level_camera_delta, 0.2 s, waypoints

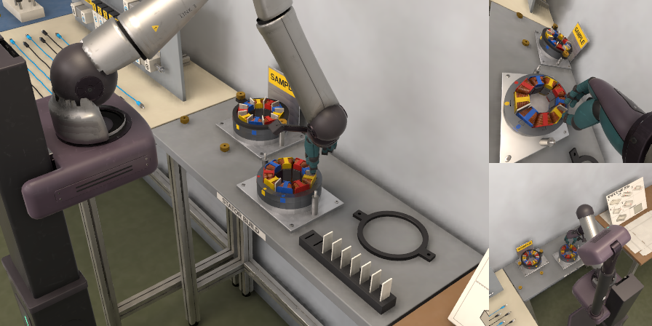R 138 848 1173, 0 100 8, 6 -8 100, 17, tips 15 28 124, 23 60 125, 6 61 125, -10 41 64, -21 39 58. Base. Camera 1806, -1 58 81, 100 2 0

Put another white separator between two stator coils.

R505487439499476499495t500505500i500500500m500500500r500500502l500500501
